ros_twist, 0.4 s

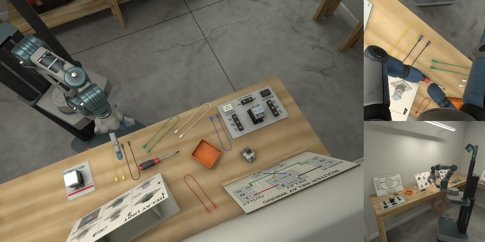R 425 -46 1035, 8 -9 -99, 74 67 0, 20, tips 0 -18 127, 124 0 138, 0 20 127, -124 0 138. Base. Camera 896 -190 1996, -24 30 -92, 87 48 -7

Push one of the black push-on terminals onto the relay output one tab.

twist: {linear: {x: 0.000, y: -0.002, z: 0.000}, angular: {x: 0.00, y: 0.00, z: 0.00}}
gripper: {position: 0.014}
thumb: {thumb_x: 0.000, thumb_y: 0.003, thumb_z: 0.000}
index: {index_x: 0.000, index_y: 0.000, index_z: 0.000}
middle: {middle_x: 0.000, middle_y: -0.006, middle_z: 0.002}
ring: {ring_x: 0.000, ring_y: 0.000, ring_z: 0.000}
cmd_vel: {linear: {x: 0.000, y: 0.000}, angular: {z: 0.006}}
